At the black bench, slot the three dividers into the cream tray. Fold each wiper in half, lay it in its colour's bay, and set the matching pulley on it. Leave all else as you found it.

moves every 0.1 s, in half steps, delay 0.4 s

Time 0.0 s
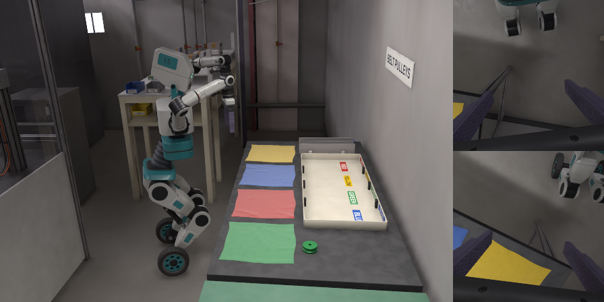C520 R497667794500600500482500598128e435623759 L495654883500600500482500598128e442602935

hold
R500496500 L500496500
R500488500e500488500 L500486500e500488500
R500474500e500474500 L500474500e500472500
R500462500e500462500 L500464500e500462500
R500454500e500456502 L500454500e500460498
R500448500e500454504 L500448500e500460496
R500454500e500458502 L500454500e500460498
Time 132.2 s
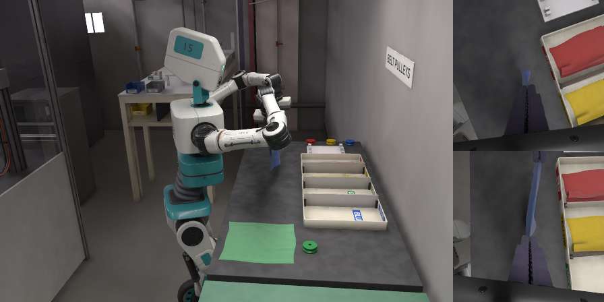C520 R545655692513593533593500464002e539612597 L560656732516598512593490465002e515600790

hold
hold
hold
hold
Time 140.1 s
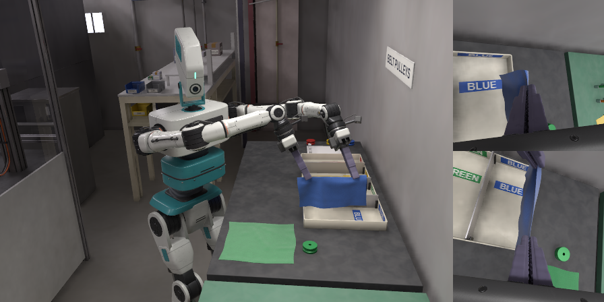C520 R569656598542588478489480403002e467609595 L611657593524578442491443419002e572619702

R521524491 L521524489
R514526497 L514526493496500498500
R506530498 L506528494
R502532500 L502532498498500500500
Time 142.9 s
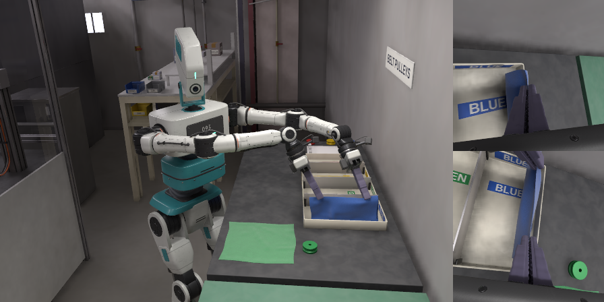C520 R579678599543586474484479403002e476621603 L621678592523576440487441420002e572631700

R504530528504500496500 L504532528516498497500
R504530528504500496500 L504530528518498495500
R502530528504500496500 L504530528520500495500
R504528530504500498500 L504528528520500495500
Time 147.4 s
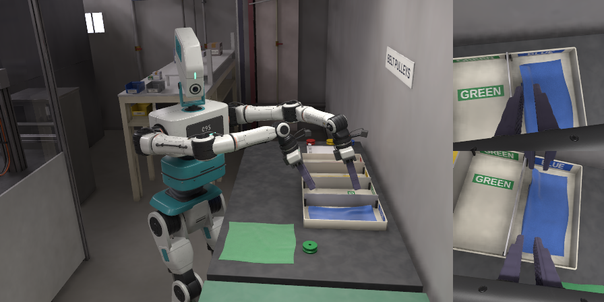C520 R576676619546588492487498401018e473622600 L618677614530595487487491401018e567619690

B500500463
B500500481
L504500502
R502500502 L506500504
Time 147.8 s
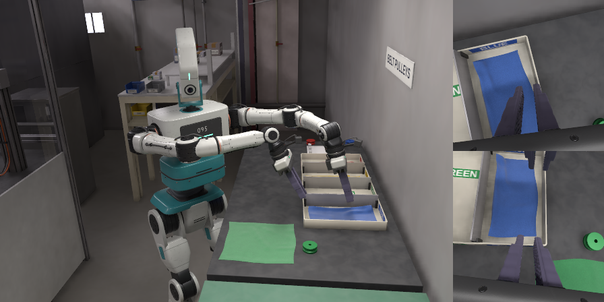C520 R562676600545588485472498404018e458622597 L603677588527595483472491404018e565619672

R502500502
hold
L498500498
hold
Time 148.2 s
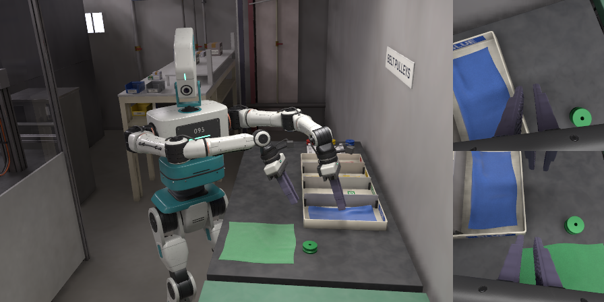C520 R555676592544588482465498406018e451622597 L594677577526595481465491407018e563619663

hold
R461502487502498502503 L462502494504498504503
R423504477504494506506 L425504485506494506506
R408506470504492506500 L411504480506494506500
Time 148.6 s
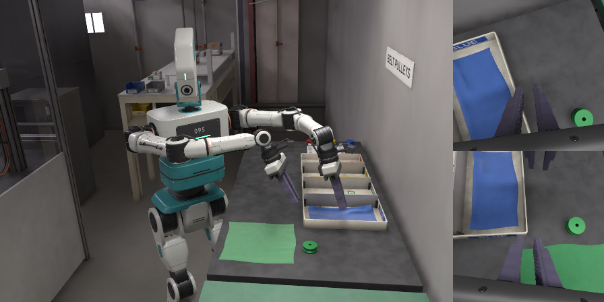C520 R555676592544588482465498406018e451622597 L595677578526595481465491407018e563619664

R414510472504492506510 L419508485506494506510
R419514477504492506500 L427514489505492508500
R423516477504492506503 L427518487505492508503
R427518477504494506500 L429518487506494506500
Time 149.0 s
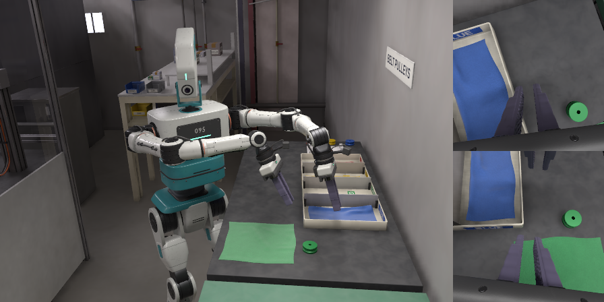C520 R547676590542589484467498406018e444621591 L587677576524596484468492406018e561618661

R431520478504494506503 L433520488506496506503
R435522480504494506500 L439522488506494506500
R439524482502494506504 L443524488504494504504
R443526482502496506500 L445524490502496504500
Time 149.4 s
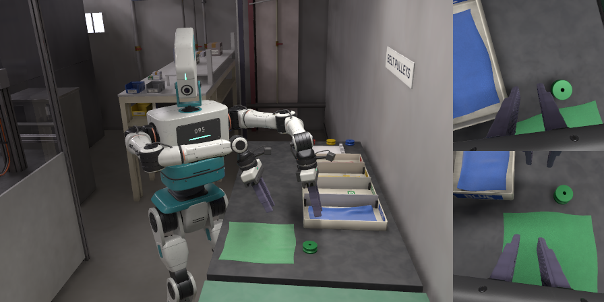C520 R529679585540591488473499404031e428623583 L570680573520597489473494404031e554619656

R447528483502496504500 L448528491504496504500
R449534483500494504500 L450536491504494502500
R451542483500494504500 L452542491504496502500
R459548485 L460546491502496502500
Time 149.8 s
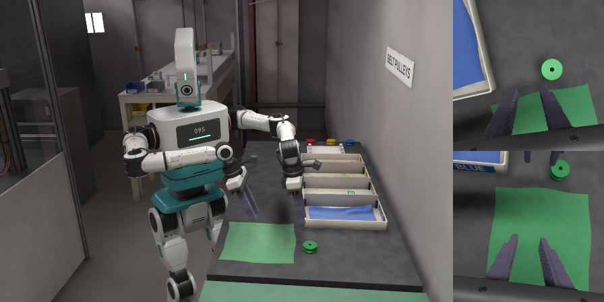C520 R515684580537593491477500403038e415626579 L556684571516598493477497403038e547621650

R469548490502498502500 L470548494
R480542495 L480542497
R490534497 L490532497
R496522500 L498522500
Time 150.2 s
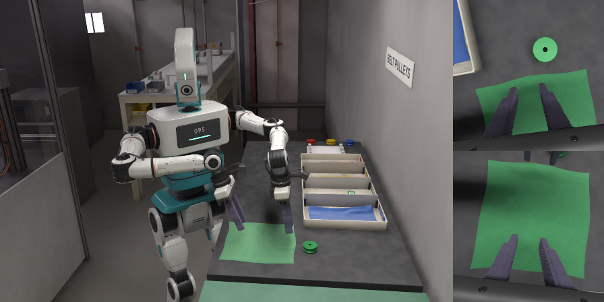C520 R503691577535594493481500402038e405630578 L545692569514599497481499402038e541625646

R498514500 L500514500
R500508500 L500508500
R500506500 L500506500
hold
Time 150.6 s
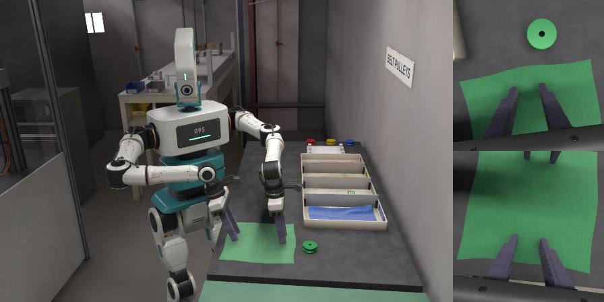C520 R498701575534594494482500402038e400634578 L540701568514599497482500402038e538630645

hold
R500506500500500502490 L500504500502500500490
hold
hold
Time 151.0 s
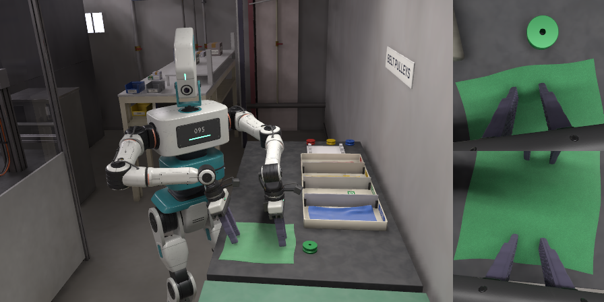C520 R498702575534594494482500402038e400635578 L540703568514599497482499402038e538631645

hold
R500506500500500500500
hold
R500506498500500500490 L500504500500500500490
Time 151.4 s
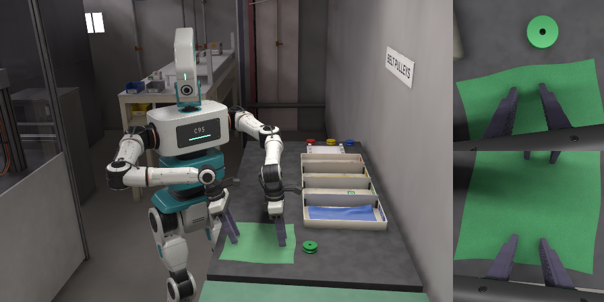C520 R498702575533594494482500402038e401635578 L540703568514599497482500402038e537631644

hold
hold
hold
R500506498500500502490 L500504498500500502490
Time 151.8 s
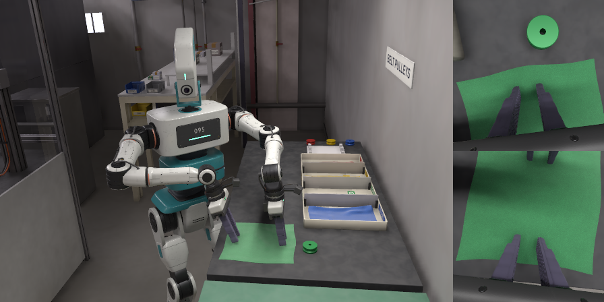C520 R498702576534594494482500402021e401635578 L540703568514599497482500402020e537631644

R500504498500500502490 L500504498500500502490
R498504498500500500495 L502504500500500500495
R498504498500500500495 L502504500500500500495
hold
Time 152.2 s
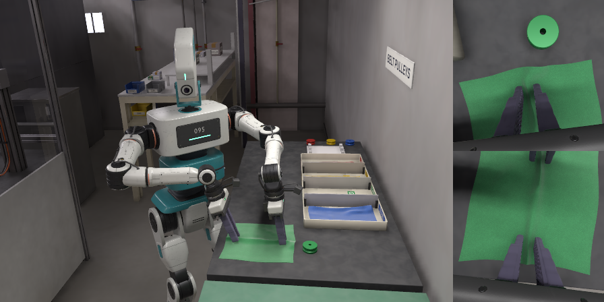C520 R498702576534594494482500402011e401635578 L540703568514599497482500402009e538631644

hold
hold
hold
hold
hold
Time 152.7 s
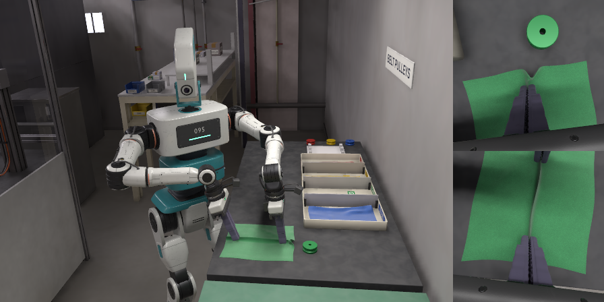C520 R498702576534594494482500402002e401635578 L540703568513599497482499402002e538631644

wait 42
R500496498 L502494500
R500486498 L502484500
R500476500 L500476500
R500470502 L500470500
R500464502 L500464500
R500458502e500472498 L500458500
R502450502500502500500 L500450502498502500500
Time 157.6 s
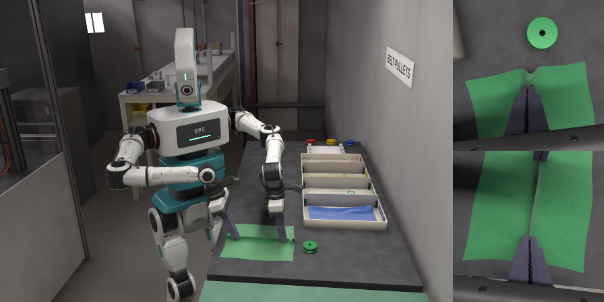C520 R498700575533594494482500402002e401634578 L540701568513599497482500402002e538630645

R502444504 L502444502496502498500
R502440506500502498500 L504440502496502498500
R502440506 L502440504496502500500
R502440506500504498500 L500440504496502500500
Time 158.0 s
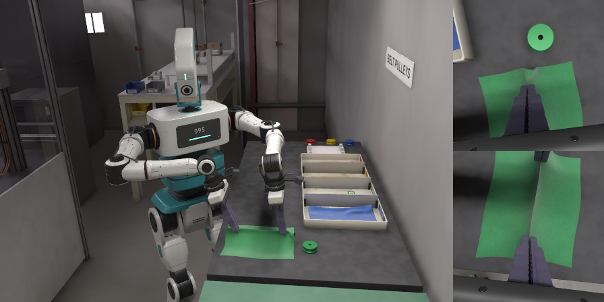C520 R498692576534594494482500402002e400630578 L540692568513599497482499402002e538626645

R503442508 L502442502496502500500
R508444507500502500500 L506444502494504500500
R512446507500504500500 L512446503494504500500
R519446509500504498500 L518446503494504500500
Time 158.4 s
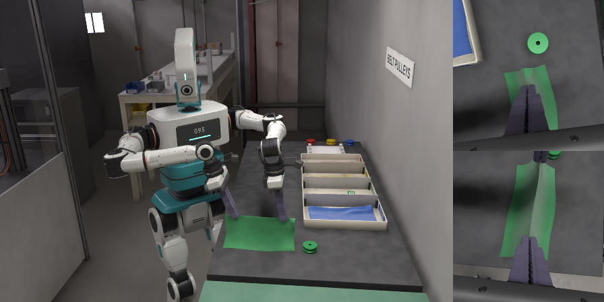C520 R499679577535594493480500402002e401624578 L540679569514599493480496402002e541619647

R523448510500504498500 L522448503492504499500
R527450510500506498500 L528448502492504497500
R529452510 L528452502492504497500
R520470505498502500500 L518470501494502500500
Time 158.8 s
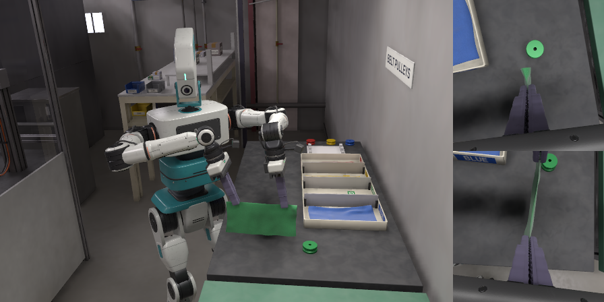C520 R501666579535593492478500403002e403618579 L542667569514598489477492403002e544613650

hold
hold
hold
hold
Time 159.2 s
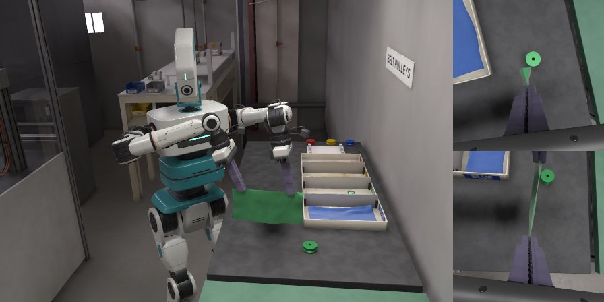C520 R507656581536593491475500403002e409613580 L548656570515597482475486404002e548608653

hold
hold
B500500504
B501500514
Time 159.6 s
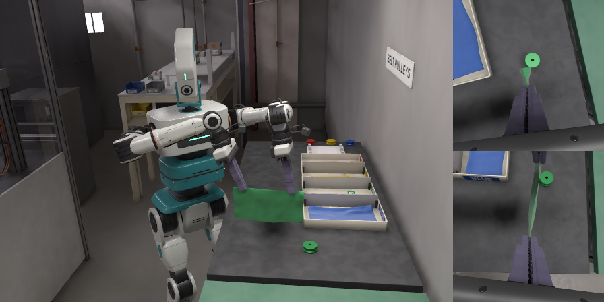C520 R507655580536593490474500403002e410612580 L548655570515597482475486404002e549608654

B503500528
R502500502 B504500542
R504500502 L504502502 B505500554
B505500563
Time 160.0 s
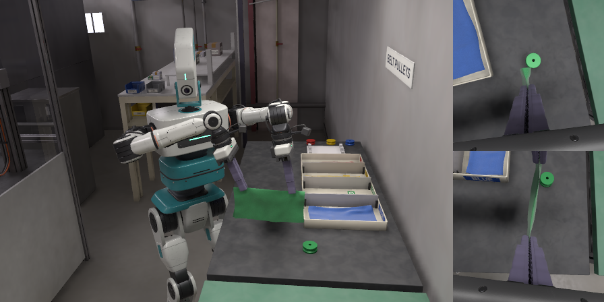C520 R508655581536593490475500403002e411612580 L549656570515597482475486404002e549608654

L502500502 B506501569
B506501571
B506500569
B505500564
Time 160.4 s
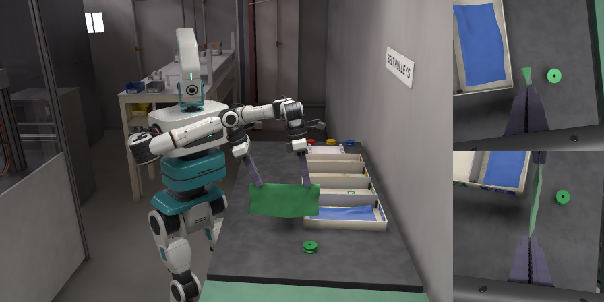C520 R524655589537593496489500401002e426612575 L567656584517597484489486402002e554608666

L498498500 B505500557
B504500546
B503500533
R498500498 L498500498 B501500518
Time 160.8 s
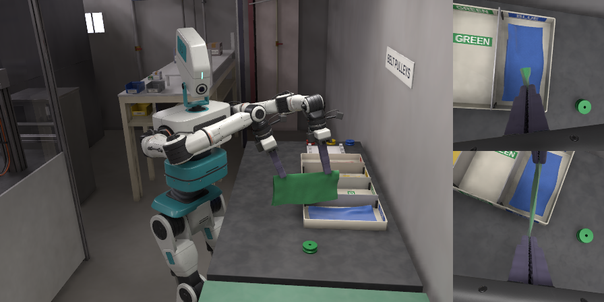C520 R547655606537593504510500401002e454612572 L589656611520597488510486402002e560608687

L498500496
R496500498 L498500496
R498500498
hold
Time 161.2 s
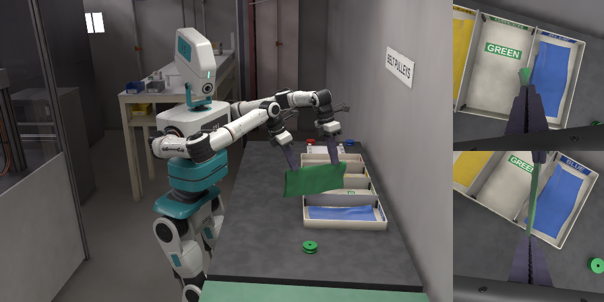C520 R559655618536593508523500403002e473612572 L600656628521597491523486404002e561608702

hold
hold
hold
hold
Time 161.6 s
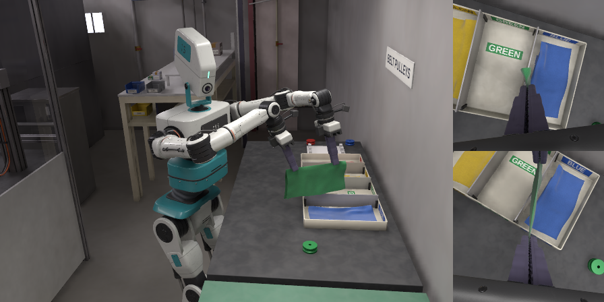C520 R558655618536593508523500403002e473612572 L600656628521597491523486404002e560608703

hold
hold
hold
hold
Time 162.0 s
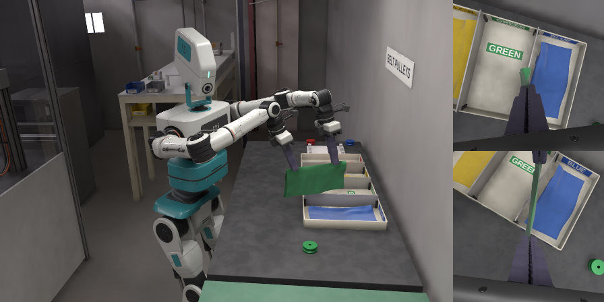C520 R558655618536593508523500403002e473612572 L600656628522597491523486404002e560608703

hold
hold
hold
hold
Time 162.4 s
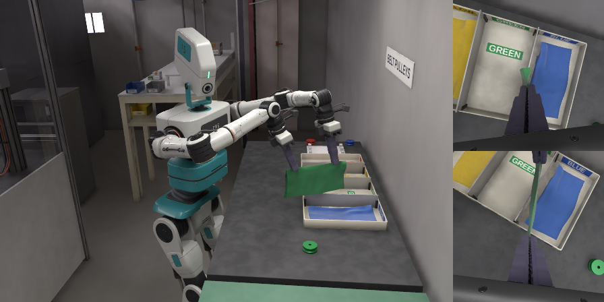C520 R558655618536593508523500403002e473612572 L600656628522597491523486404002e560608703

hold
hold
hold
hold
